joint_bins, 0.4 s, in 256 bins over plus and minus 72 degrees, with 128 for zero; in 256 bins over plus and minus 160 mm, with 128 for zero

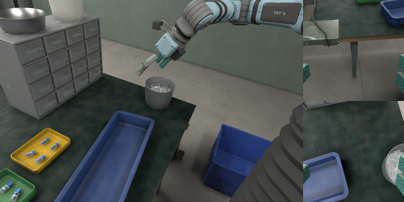R joints -3 79 118 48 -81 -97, 379 -500 983, 39 -37 -85, -79 -60 -10, 120. L joints 28 28 84 67 -78 131, 532 235 944, 51 -60 -61, -77 -64 0, 120. Torso joints 364. Camera 599 45 1291, -33 -73 -60, -94 34 10

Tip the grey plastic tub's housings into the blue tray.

129 98 117 96 106 123 255 128 128 128 128 128 128 255 128
